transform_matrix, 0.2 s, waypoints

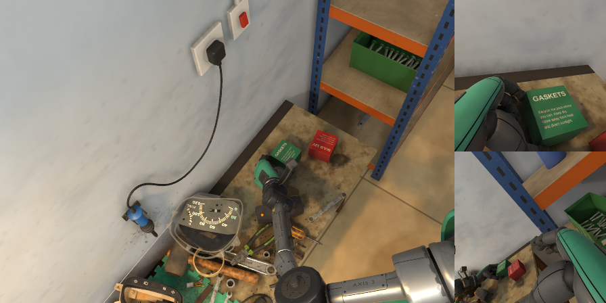R 524 -51 254, -27 93 -25, 96 28 -1, 96, tips 15 -12 123, 21 106 124, 4 106 125, -13 107 122, -28 104 102. L 556 464 17, 46 -52 -72, -71 -70 6, 44, tips 15 -6 124, 15 -85 125, 6 -44 72, -10 -40 64, -21 -39 58. Camera 7 550 1165, 47 5 -88, -12 -99 -12
right matrix: -0.057 0.961 -0.271 0.524 0.248 0.276 0.928 -0.051 0.967 -0.014 -0.254 0.254; gripper: 0.096; thumb: 0.015 -0.012 0.123; index: 0.021 0.106 0.124; middle: 0.004 0.106 0.125; ring: -0.013 0.107 0.122; little: -0.028 0.104 0.102
left matrix: 0.538 -0.709 0.457 0.556 -0.484 -0.703 -0.521 0.464 0.690 0.059 -0.721 0.017; gripper: 0.044; thumb: 0.015 -0.006 0.124; index: 0.015 -0.085 0.125; middle: 0.006 -0.044 0.072; ring: -0.010 -0.040 0.064; little: -0.021 -0.039 0.058

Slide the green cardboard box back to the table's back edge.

right matrix: -0.057 0.961 -0.270 0.524 0.247 0.276 0.929 -0.051 0.967 -0.014 -0.254 0.254
left matrix: 0.582 -0.638 0.505 0.558 -0.430 -0.768 -0.474 0.461 0.691 0.059 -0.721 0.016; gripper: 0.029; thumb: 0.015 -0.022 0.124; index: 0.016 -0.069 0.124; middle: 0.006 -0.044 0.067; ring: -0.010 -0.040 0.060; little: -0.020 -0.040 0.055
